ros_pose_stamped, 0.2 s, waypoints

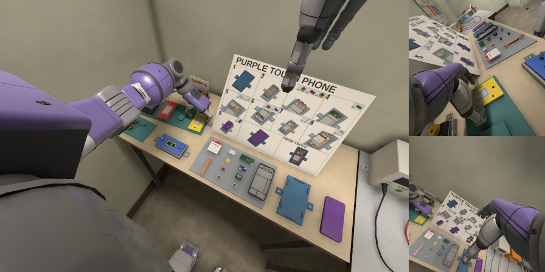R 354 32 458, 0 0 -100, 100 0 0, 96, tips 15 -12 123, 21 106 124, 4 106 125, -13 107 122. L 490 292 26, 0 0 -100, -12 99 0, 36, tips 15 -12 111, 15 -83 113, 6 -44 74, -10 -40 66. Base. Head 30 56. Camera 92 35 599, 48 28 -83, 50 -87 0
right_pose: {position: {x: 0.3542, y: 0.0316, z: 0.4579}, orientation: {x: 0.707, y: 0.707, z: -0.001, w: 0.001}}
right_gripper: {position: 0.0960}
right_thumb: {thumb_x: 0.0149, thumb_y: -0.0121, thumb_z: 0.1231}
right_index: {index_x: 0.0211, index_y: 0.1057, index_z: 0.1242}
right_middle: {middle_x: 0.0039, middle_y: 0.1063, middle_z: 0.1253}
right_ring: {ring_x: -0.0126, ring_y: 0.1067, ring_z: 0.1216}
left_pose: {position: {x: 0.4903, y: 0.2921, z: 0.0256}, orientation: {x: -0.063, y: 0.998, z: 0.000, w: 0.001}}
left_gripper: {position: 0.0360}
left_thumb: {thumb_x: 0.0155, thumb_y: -0.0122, thumb_z: 0.1111}
left_index: {index_x: 0.0153, index_y: -0.0828, index_z: 0.1131}
left_middle: {middle_x: 0.0064, middle_y: -0.0435, middle_z: 0.0740}
left_ring: {ring_x: -0.0102, ring_y: -0.0403, ring_z: 0.0660}
base: {forward: 0.0000, left: 0.0000, turn_left: 0.000}
head: {pan: 0.522, tilt: 0.982}

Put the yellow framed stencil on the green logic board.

right_pose: {position: {x: 0.3534, y: 0.0320, z: 0.4582}, orientation: {x: 0.707, y: 0.707, z: 0.000, w: 0.000}}
left_pose: {position: {x: 0.4893, y: 0.2919, z: 0.0140}, orientation: {x: -0.059, y: 0.998, z: 0.000, w: 0.001}}
left_gripper: {position: 0.0362}
left_thumb: {thumb_x: 0.0157, thumb_y: -0.0112, thumb_z: 0.1122}
left_index: {index_x: 0.0154, index_y: -0.0829, index_z: 0.1133}
left_middle: {middle_x: 0.0064, middle_y: -0.0435, middle_z: 0.0741}
left_ring: {ring_x: -0.0102, ring_y: -0.0403, ring_z: 0.0662}
base: {forward: -0.0009, left: -0.0001, turn_left: 0.000}
head: {pan: 0.522, tilt: 0.980}
